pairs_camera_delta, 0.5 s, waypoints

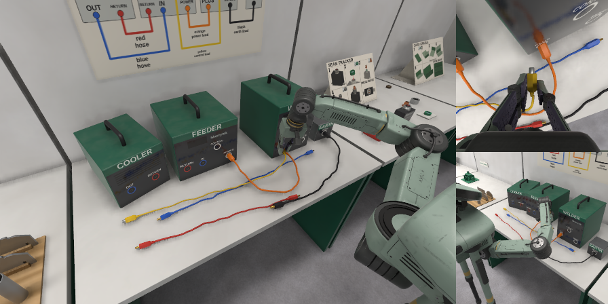R 230 -16 929, -7 61 79, 100 1 8, 18. Base. Camera 1552, 0 -77 -63

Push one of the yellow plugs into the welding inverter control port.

position x=+98 y=-39 z=+33 rotation rx=+0.6 ry=-16.2 rz=-17.3 grip=-18
